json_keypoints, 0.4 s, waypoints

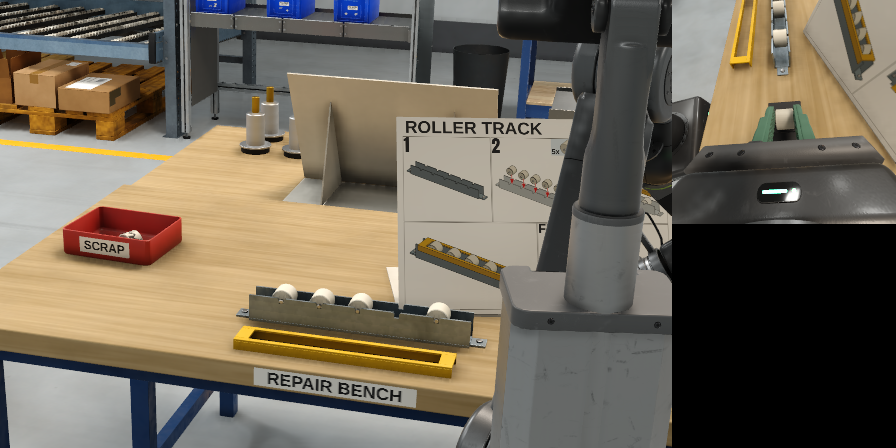R 434 -117 898, 17 77 -61, 98 -21 0, 26. Base. Camera -957 193 1520, 94 1 -33, 2 -100 3
{"arm": {"points": [413.6, -209.5, 971.2, 411.5, -112.0, 897.5, 456.4, -121.9, 897.6]}, "base": [0.0, 0.0, 0.000]}

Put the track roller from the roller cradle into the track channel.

{"arm": {"points": [414.0, -209.3, 988.9, 424.5, -114.6, 915.4, 444.1, -118.8, 915.4]}, "base": [-0.2, 0.0, 0.000]}
